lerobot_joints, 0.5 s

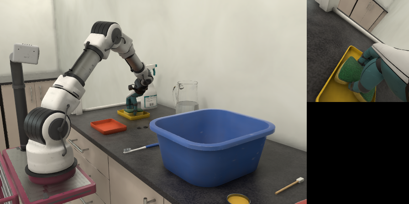R joints -19 40 9 91 44 42 -97, 814 269 24, 0 0 -100, 1 100 0, 37, tips 17 17 125, 21 69 125, 4 69 125, -13 67 122. Camera 46 -1088 445, 54 81 -23, 83 -56 -2
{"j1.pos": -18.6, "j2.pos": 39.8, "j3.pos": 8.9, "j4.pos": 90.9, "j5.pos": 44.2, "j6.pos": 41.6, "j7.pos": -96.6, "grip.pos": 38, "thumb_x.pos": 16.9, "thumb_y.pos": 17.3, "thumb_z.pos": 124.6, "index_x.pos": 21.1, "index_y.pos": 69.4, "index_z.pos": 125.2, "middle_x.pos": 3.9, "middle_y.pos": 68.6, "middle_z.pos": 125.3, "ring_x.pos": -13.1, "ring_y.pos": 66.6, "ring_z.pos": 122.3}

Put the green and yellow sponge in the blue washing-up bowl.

{"j1.pos": -18.8, "j2.pos": 39.4, "j3.pos": 8.7, "j4.pos": 90.7, "j5.pos": 43.9, "j6.pos": 42.1, "j7.pos": -96.0, "grip.pos": 28, "thumb_x.pos": 15.2, "thumb_y.pos": 21.2, "thumb_z.pos": 124.4, "index_x.pos": 21.1, "index_y.pos": 66.6, "index_z.pos": 124.8, "middle_x.pos": 3.9, "middle_y.pos": 66.4, "middle_z.pos": 125.2, "ring_x.pos": -12.7, "ring_y.pos": 63.6, "ring_z.pos": 121.4}
